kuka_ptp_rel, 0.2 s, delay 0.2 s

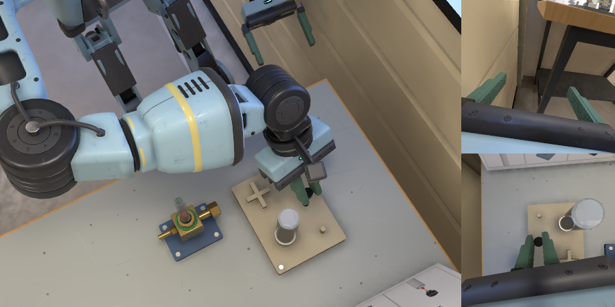R joints 115 17 -101 93 -115 74 82, 572 -30 929, 44 1 -90, 1 -100 -1, 16. L joints -32 4 -3 120 -50 12 -136, 256 198 738, 92 -25 -29, -27 -96 -4, 110. Torso joints 435. Camera 742 -283 1789, -32 21 -92, 61 79 -3

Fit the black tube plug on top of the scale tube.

R: PTP_REL {A1 3.07, A2 5.33, A3 2.44, A4 5.22, A5 3.24, A6 1.85, A7 -3.46}
R: GRIP(0.0)
